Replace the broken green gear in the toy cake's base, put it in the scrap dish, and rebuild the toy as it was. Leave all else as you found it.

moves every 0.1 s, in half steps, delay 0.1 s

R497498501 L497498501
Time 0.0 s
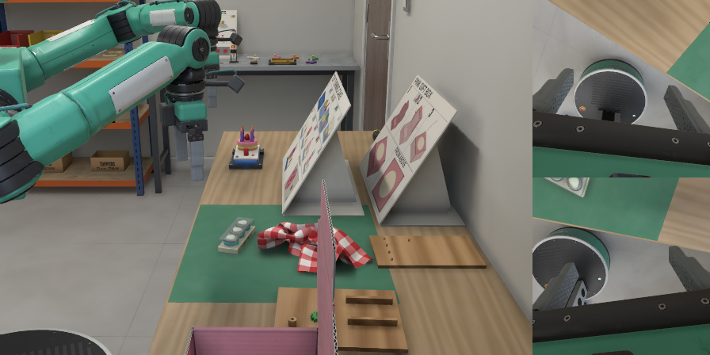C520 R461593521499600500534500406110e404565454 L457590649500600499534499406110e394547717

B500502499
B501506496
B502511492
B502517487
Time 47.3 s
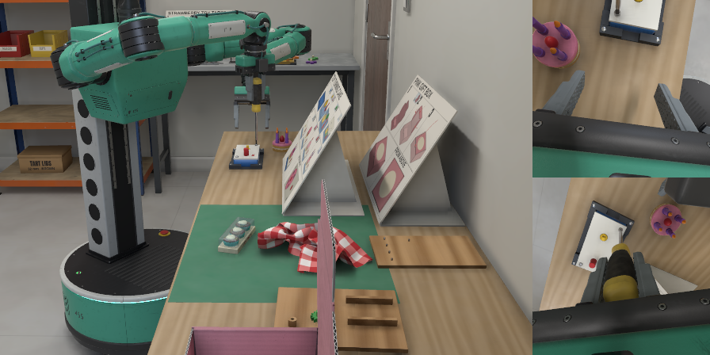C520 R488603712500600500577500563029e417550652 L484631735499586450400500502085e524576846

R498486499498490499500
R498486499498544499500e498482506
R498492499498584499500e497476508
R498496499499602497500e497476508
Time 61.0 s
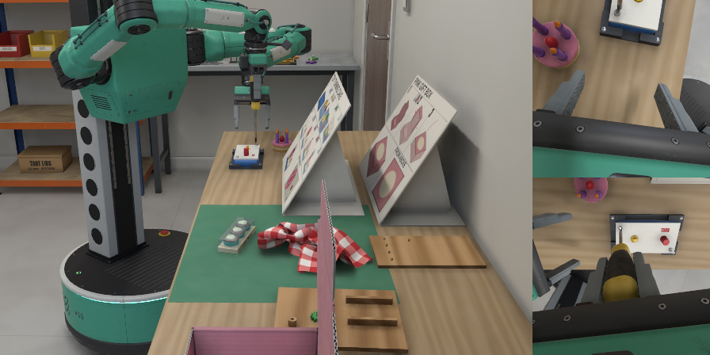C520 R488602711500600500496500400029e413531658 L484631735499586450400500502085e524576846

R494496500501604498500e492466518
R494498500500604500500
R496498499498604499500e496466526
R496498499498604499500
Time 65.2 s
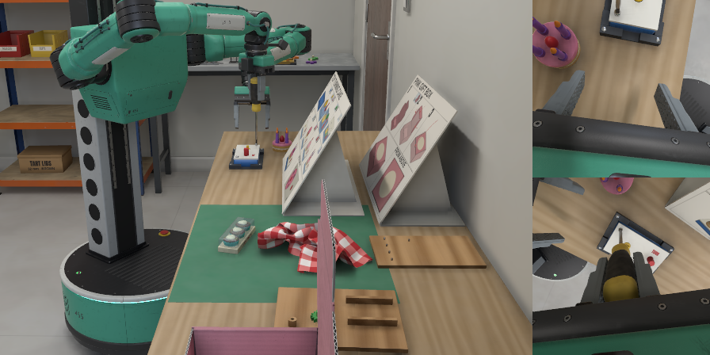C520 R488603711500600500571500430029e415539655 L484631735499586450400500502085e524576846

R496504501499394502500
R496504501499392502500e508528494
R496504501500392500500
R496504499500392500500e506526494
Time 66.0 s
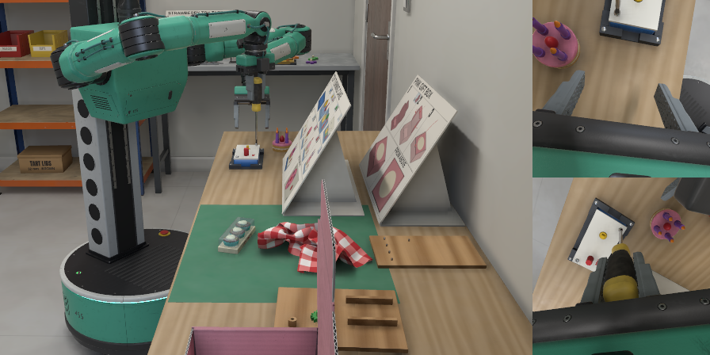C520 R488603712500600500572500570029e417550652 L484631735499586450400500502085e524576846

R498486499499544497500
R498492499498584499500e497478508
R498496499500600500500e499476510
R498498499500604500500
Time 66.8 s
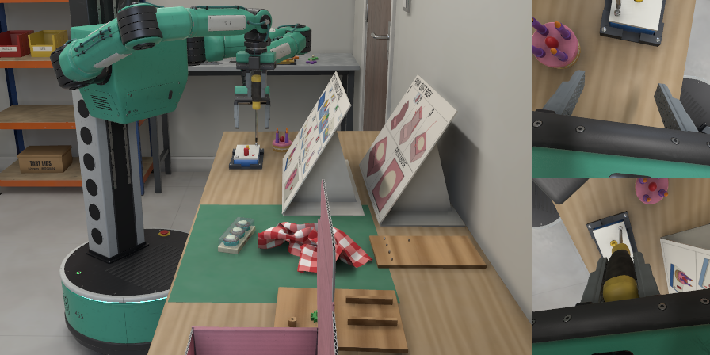C520 R488601711500600499594500467029e415541655 L484631735499586450400500502085e524576846

R497498497501606498500e494472511
R496498499500604500500
R496496499500604500500e495472515
R497498497500604500500
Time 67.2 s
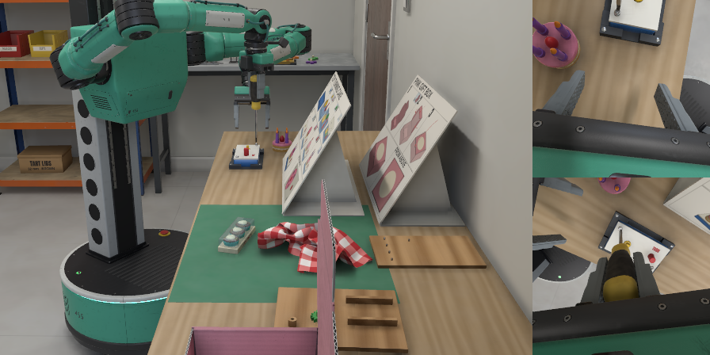C520 R488601711500600500552500415029e414536656 L484631735499586450400500502085e524576846

R495498496498606499500e493470515
R494498498499604497500
R496498501501604498500e493468521
R496498501500606500500
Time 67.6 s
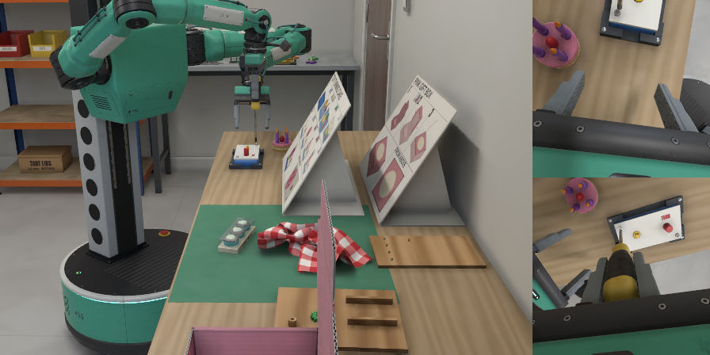C520 R488601711500600500468500405029e412527661 L484631735499586450400500502085e524576846

R496496499500604500500
R494496498499604497500e494466525
R494498500499604497500
R495496503500604500500e495462534
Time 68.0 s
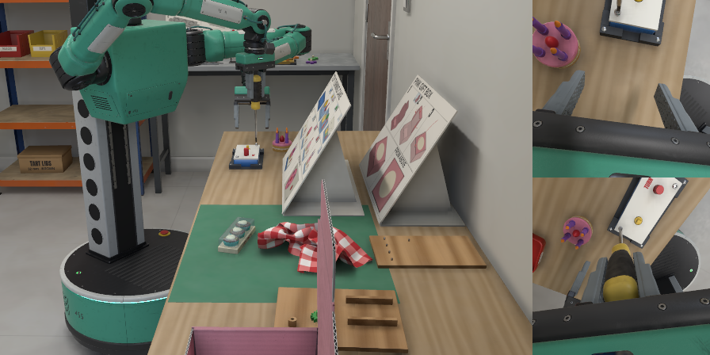C520 R488601710500600500415500447029e410522665 L484631735499586450400500502085e524576846

R496498501500604500500
R497498501499606497500e495464540
R496498501499604497500
R496496501500598500500e496468543
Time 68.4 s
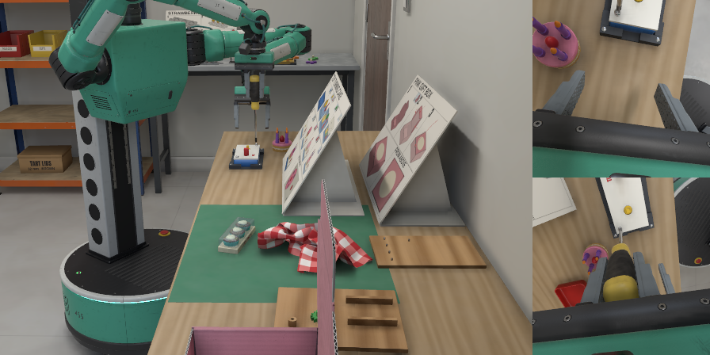C520 R487601711500600500402500522029e409513672 L484631735499586450400500502085e524576846

R497498501500560500500
R498498499500522500500
hold
hold
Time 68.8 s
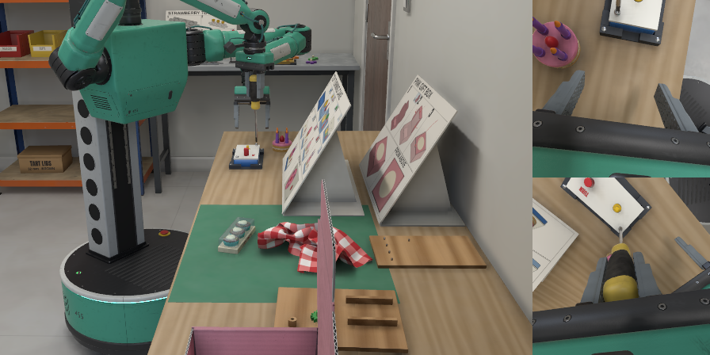C520 R487601711500600500423500564029e408509679 L484631735499586450400500502085e524576846

R498506499
R497516501
hold
R496506499
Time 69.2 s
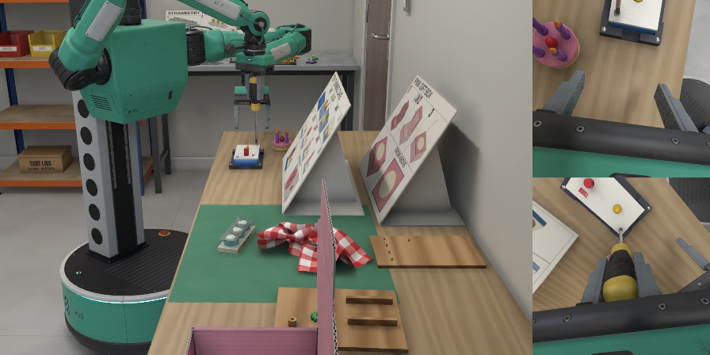C520 R487603711500600500423500564029e409509678 L484631735499586450400500502085e524576846

hold
hold
R498506499500456500500
R498506499500414500500e511534461
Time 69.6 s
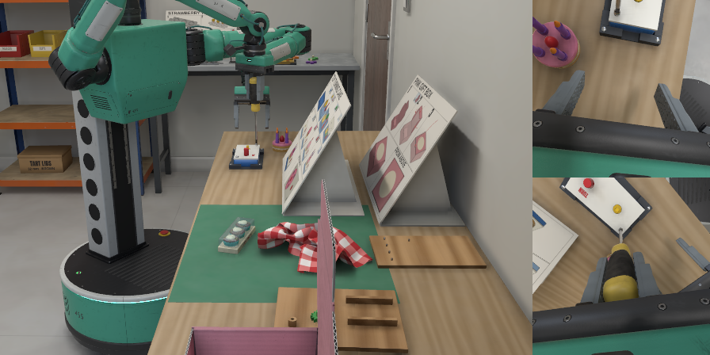C520 R487603711500600500423500564029e409509678 L484631735499586450400500502085e524576846

R499506497502396501500
R499506497502394501500e510544457
R499506497502394501500
R498506499502394501500e510544463
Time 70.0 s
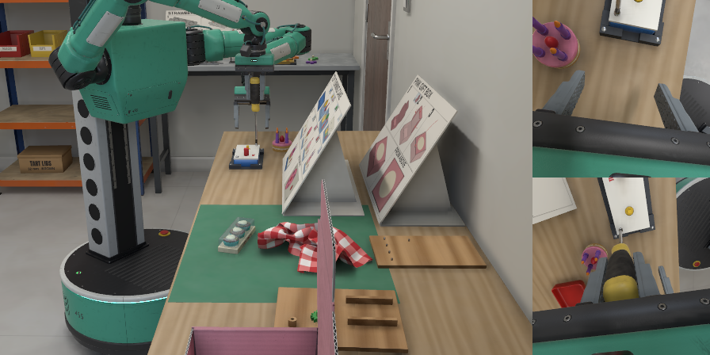C520 R487603711500600500400500499029e410516670 L484631735499586450400500502085e524576846

R498506499502392501500
R500506500502392501500e513544468
R500506500501394503500
R500504500501394503500e514542477
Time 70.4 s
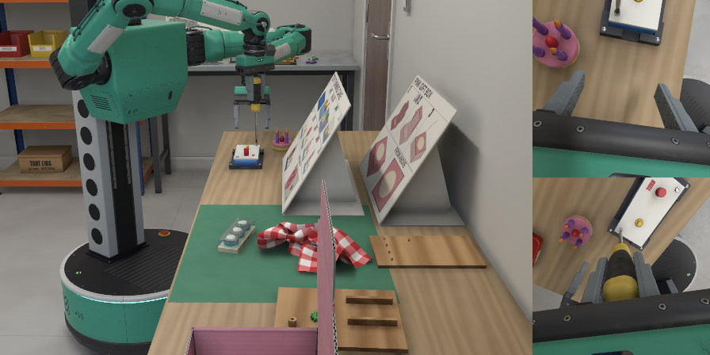C520 R488603711501600500430500429029e411524663 L484631735499586450400500502085e524576846

R498504499502394501500
R497504501502394501500e511542478
R497504501500392500500
R497506501499392502500e513536487
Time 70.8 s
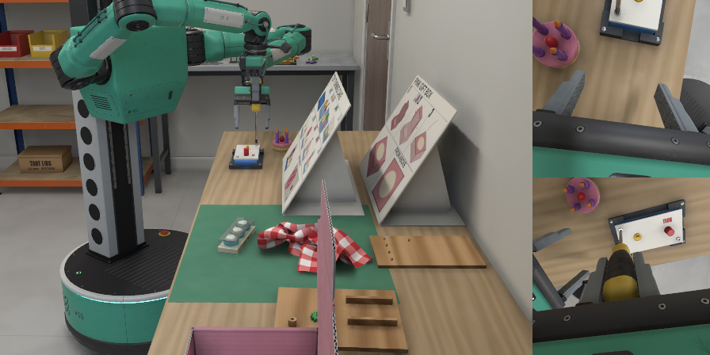C520 R488603711500600500500500400029e413532658 L484631735499586450400500502085e524576846

R497504501499394502500
R497504501499394502500e510534489
R496504501499392502500
R496504501502394501500e508532490
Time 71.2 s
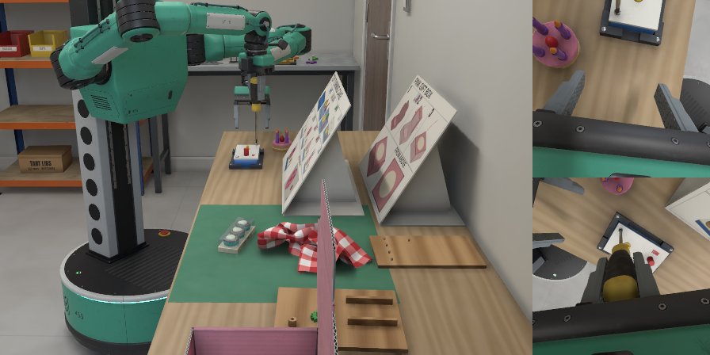C520 R488603712500600500571500430029e415539656 L484631735499586450400500502085e524576846

R496504501500392500500
R496504501500392500500e509530492
R496504499500392500500
R496504499500394500500e505528491
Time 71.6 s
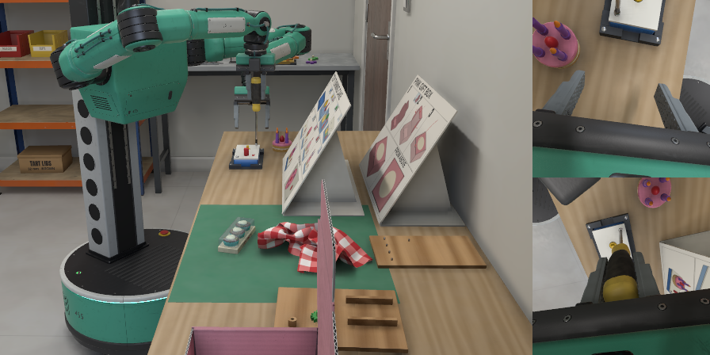C520 R488603712500600500600500501029e416545654 L484631735499586450400500502085e524576846

R496504501500394500500
R496504501500402500500e506524496
R496494499500442500500
R498486499500490500500
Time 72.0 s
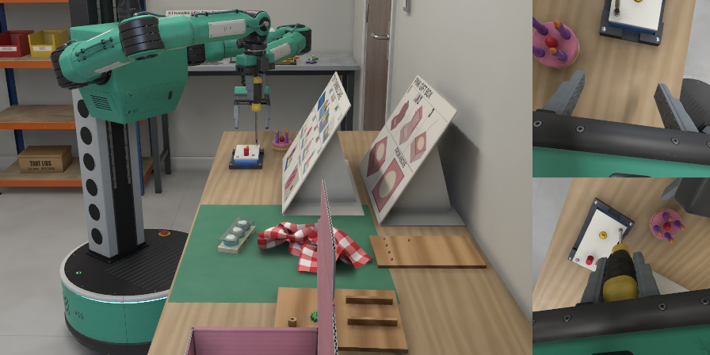C520 R488603712500600500572500570029e417549652 L484631735499586450400500502085e524576846

R498486499500544500500
R498492499499582497500e498480506
R498496499499600497500e496476507
R498498499500604500500
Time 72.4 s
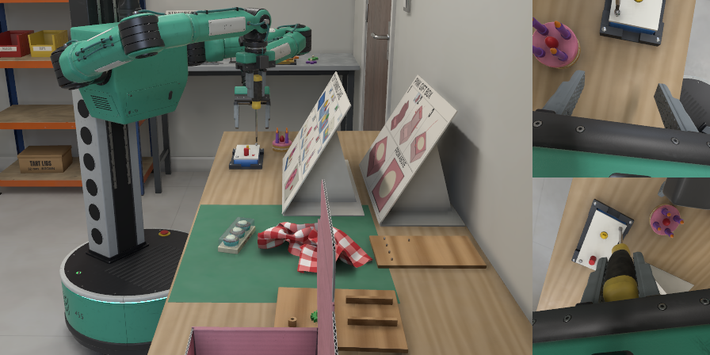C520 R488601712500600500586500550029e417547653 L484631735499586450400500502085e524576846

R501498498500604500500e497478509
R501498498501604498500
R499496497501604498500e495474509
R497498497500606500500
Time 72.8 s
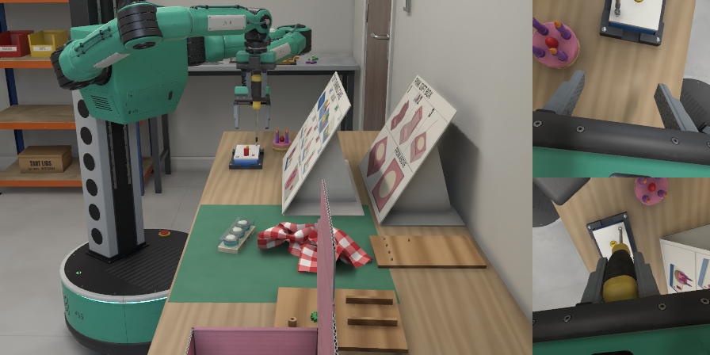C520 R488601712500600500597500476029e416542654 L484631735499586450400500502085e524576846

R497498497498606499500e496474511
R497498497500604500500e494470513
R497496497501604498500
R496498499501604498500e493472515
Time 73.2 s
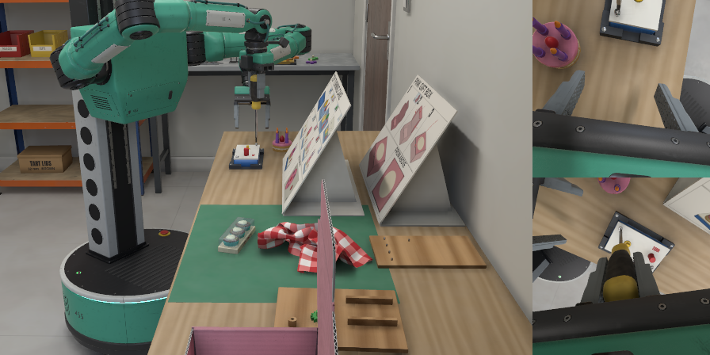C520 R488601711500600500552500415029e414535657 L484631735499586450400500502085e524576846

R494500498500604500500
R494498498498604499500e494468519
R496496499498604499500
R496496501500606500500e495468522
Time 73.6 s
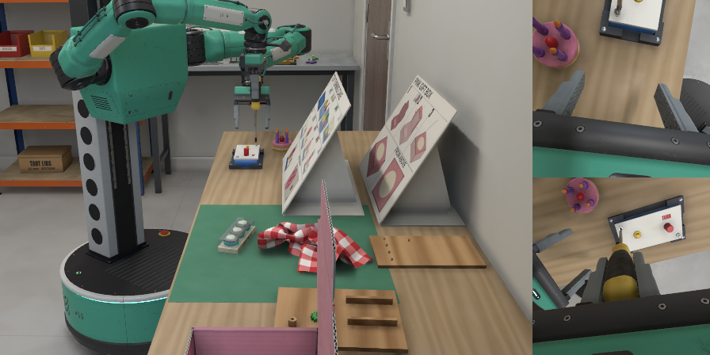C520 R488601711500600500477500403029e412529660 L484631735499586450400500502085e524576846

R496498499501606498500
R494498498499604497500e491464527
R494498500498604499500
R495496503500604500500e495466534
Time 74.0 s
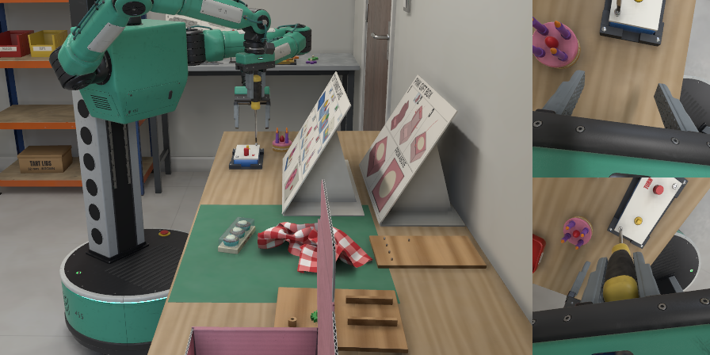C520 R488601711500600500415500447029e410521665 L484631735499586450400500502085e524576846

R496498501501604498500
R496498501499604497500
R496498501499604497500e499484521
R497496501500598500500
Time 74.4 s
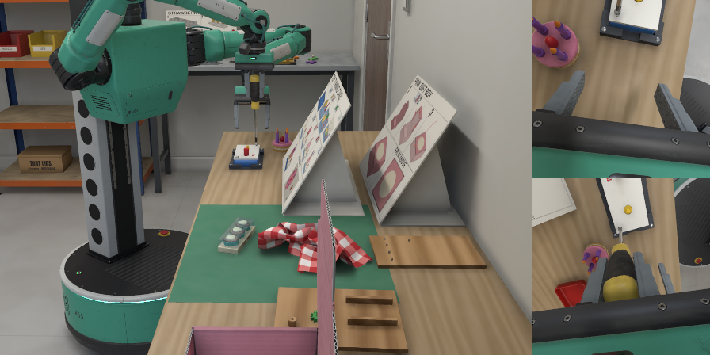C520 R487601711500600500402500522029e409513672 L484631735499586450400500502085e524576846

R498498499500562500500
R498498499500524500500 L498498499
hold
hold
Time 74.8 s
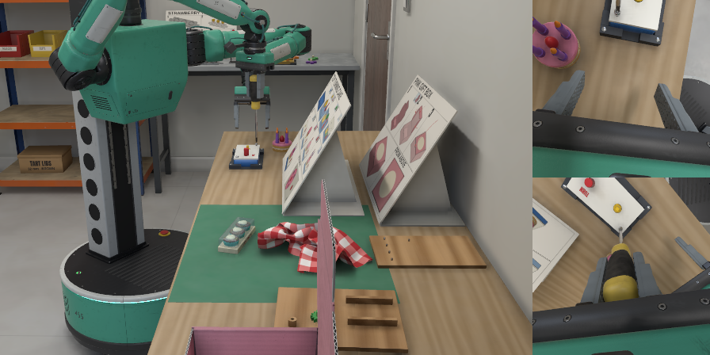C520 R487601711500600500423500564029e409511675 L484631735499586450400500502085e524576846

R496506499
R496516499
R496512499
hold
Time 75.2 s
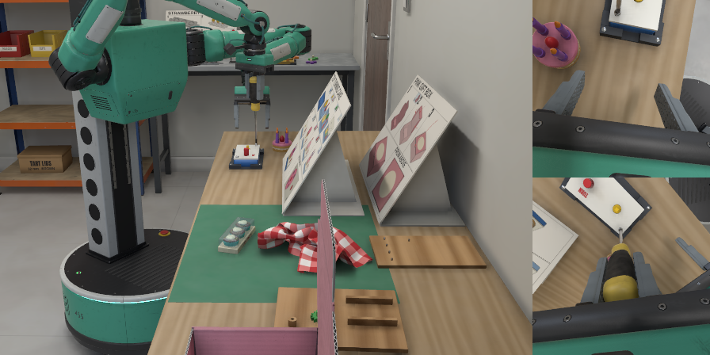C520 R487603711500600500423500564029e409512675 L484631735499586450400500502085e524576846

hold
R498506499500456500500
R498506499500412500500e509534465
R499506497502394501500
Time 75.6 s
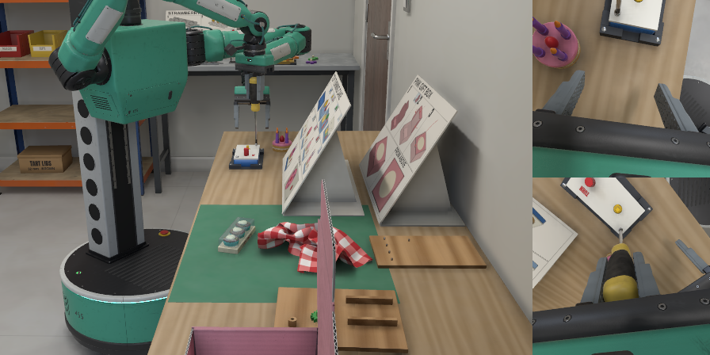C520 R487603711500600500416500554029e409513673 L484631735499586450400500502085e524576846

R499506497502394501500e511542461
R499506497502394501500
R498506499500392500500
R498506499499392502500e512544470
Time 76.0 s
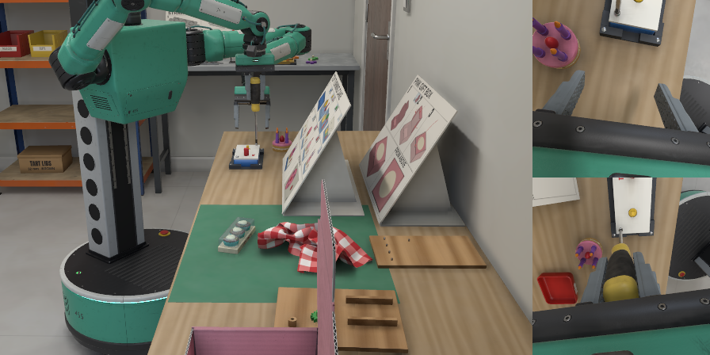C520 R487603711500600500402500480029e410521666 L484631735499586450400500502085e524576846

R498506499501392503500
R500504500501394503500e511540478
R498504499501392503500
R497504501500392500500e512538483
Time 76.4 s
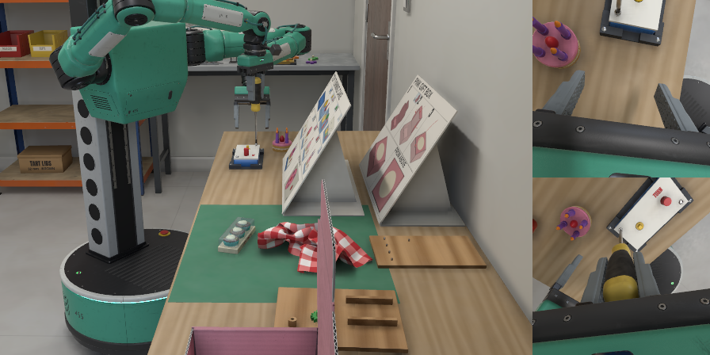C520 R488603711500600500445500417029e412529660 L484631735499586450400500502085e524576846

R497504501500392500500
R497504501499394502500e513536487
R497504501501394503500
R497504501501394503500e512534489
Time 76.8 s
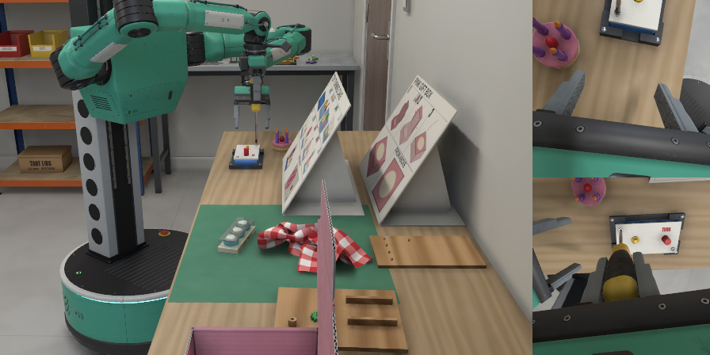C520 R488603711501600500520499402029e414536656 L484631735499586450400500502085e524576846

R497504501499398502500
R497504501500434500500
hold
hold
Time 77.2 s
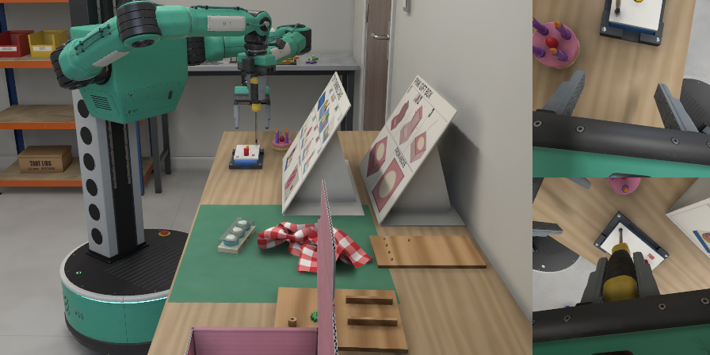C520 R488603711500600500576500435029e415541654 L484631735499586450400500502085e524576846

hold
R496500499500504500500
R496496499500508500500
R496490499500508500500
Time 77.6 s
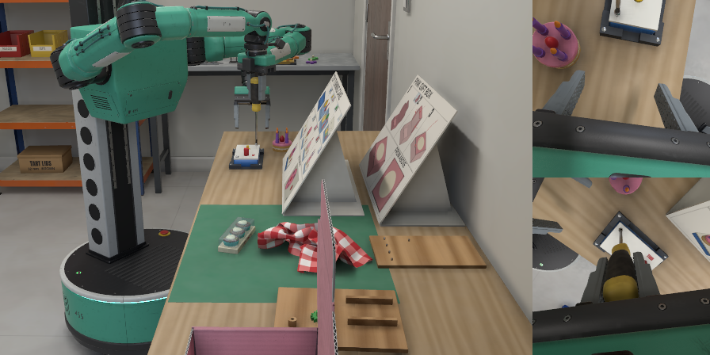C520 R488603711500600500575500434029e415542654 L484631735499586450400500502085e524576846

R496484499498510499500e498486506
R492476491498544499500e490474505
R489472482500582500500e480466502
R484474472500600500500e472466497
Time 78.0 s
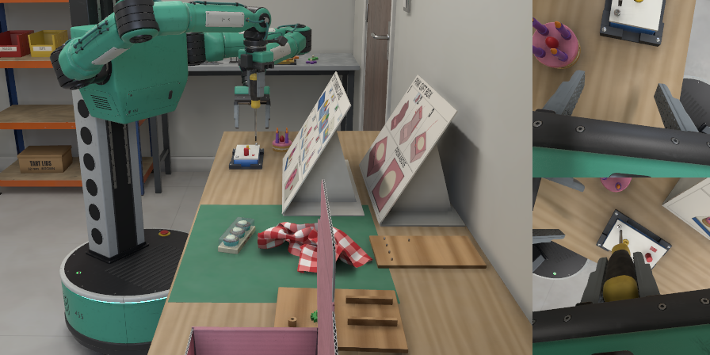C520 R488599710500600500557500418029e414538655 L484631735499586450400500502085e524576846

R481478462500602500500e467468491
R474486451500604500500e459472484
R471494442501604498500e454474481
R468498439499604497500e452476480
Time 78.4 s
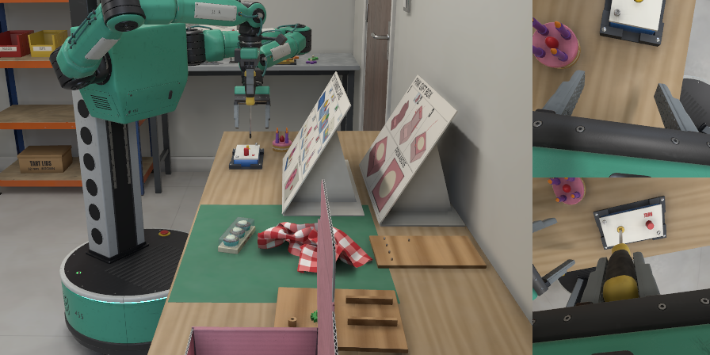C520 R484596701500600500484500401029e407531653 L484631735499586450400500502085e524576846

R468496439498604499500e453476482
R468498443500604500500e456476487
R471500448500604500500e460476493
R478504459500602500500e470476501
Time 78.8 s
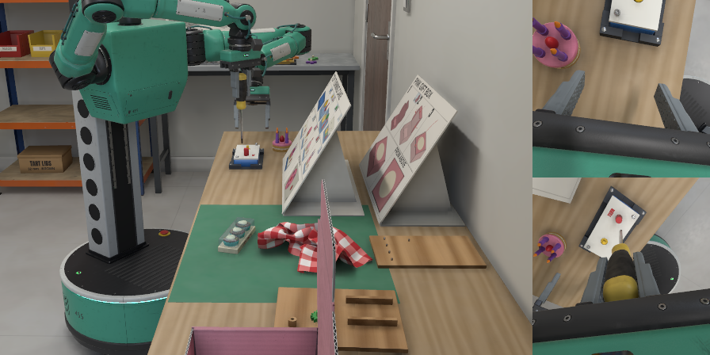C520 R477596688500600500419500441029e396525649 L484631735499586450400500502085e524576846

R482508471498602499500e480476508
R487512483498604499500e489476513
R490516491498604499500e496474520
R495518496500602500500e504474525
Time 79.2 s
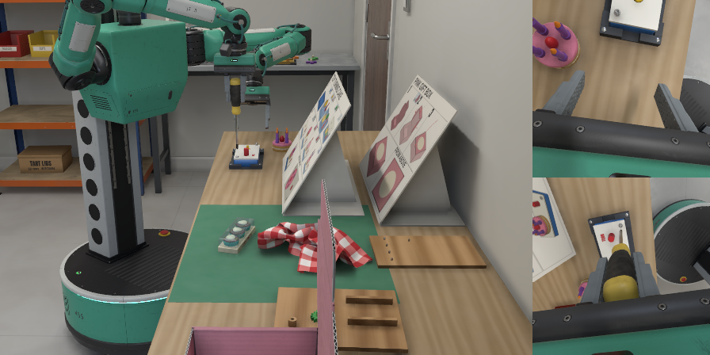C520 R474599683500600500401500514029e390519651 L484631735499586450400500502085e524576846

R496518499501596498500e508476528
R497512501499560497500e506486519
R497502501498524499500
hold
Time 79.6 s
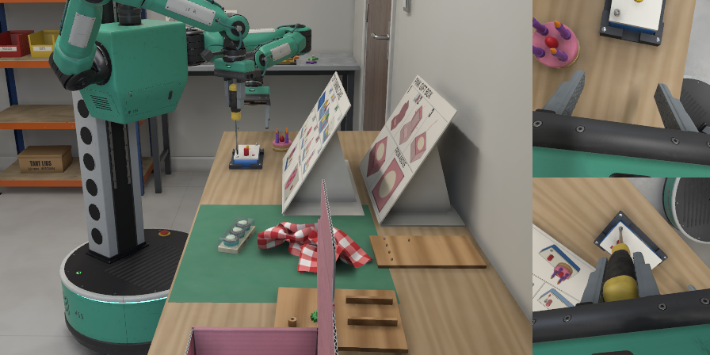C520 R474602683500600500423500564029e390514656 L484631735499586450400500502085e524576846

hold
R496510499
R496518501
R497512501
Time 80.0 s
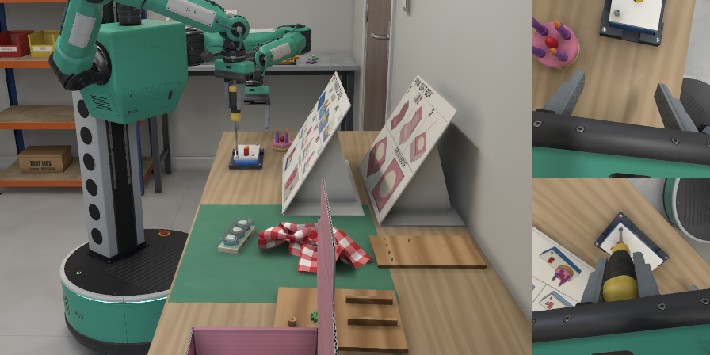C520 R474604682500600500423500564029e391515656 L484631735499586450400500502085e524576846

hold
R498508499
hold
R498508499503492499500
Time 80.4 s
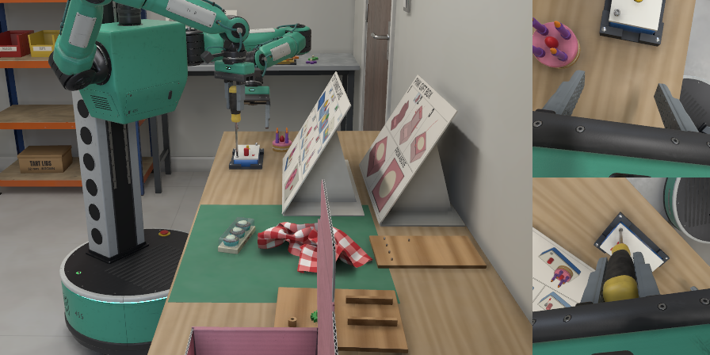C520 R474604683500600499423500564029e391515656 L484631735499586450400500502085e524576846

R498508499502456501500
R499508497502416501500e504534470
R499508497502398501500e502540467
R499508497502394501500e503544465
